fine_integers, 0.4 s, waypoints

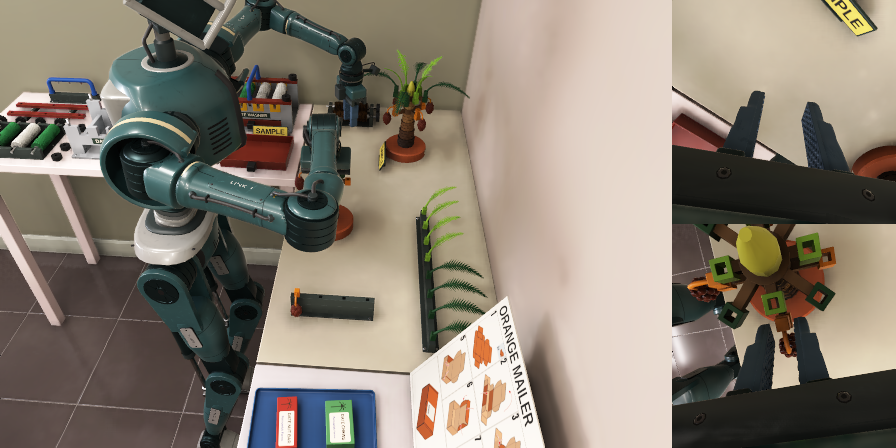R 340 47 1046, 0 34 -94, 100 2 0, 19. L 379 414 1011, 0 1 -100, 45 -89 -1, 35. Base. Camera 429 -978 1823, -5 75 -66, 100 7 0
34020,4652,104594,-20138,-20510,-3556,1894,37905,41445,101087,-30476,-7262,-7,3477,0,0,0

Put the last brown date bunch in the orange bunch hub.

33468,2114,105679,-20132,-20522,-3560,2594,37890,41448,101070,-30474,-7263,-4,3477,-4,-17,-1
